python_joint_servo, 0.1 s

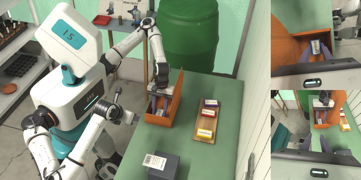R joints 91 32 -60 118 -74 76 -1, 339 43 178, -1 64 -77, 100 1 0, 38. L joints -39 116 42 126 -69 68 -27, 365 246 22, 5 -19 -98, -97 -23 0, 45. Torso joints 282. Base. Camera 828 -639 1105, -42 61 -68, 85 53 -4
right.servo_j([1.588, 0.559, -1.054, 2.063, -1.284, 1.322, -0.009])
right.gripper.move(0.038)
left.servo_j([-0.684, 2.023, 0.731, 2.202, -1.203, 1.186, -0.470])
left.gripper.move(0.045)
torso.move(0.282)
base.move(0.000, 0.000, 0.000)

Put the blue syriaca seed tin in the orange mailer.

left.servo_j([-0.686, 2.024, 0.730, 2.203, -1.205, 1.183, -0.469])
left.gripper.move(0.059)
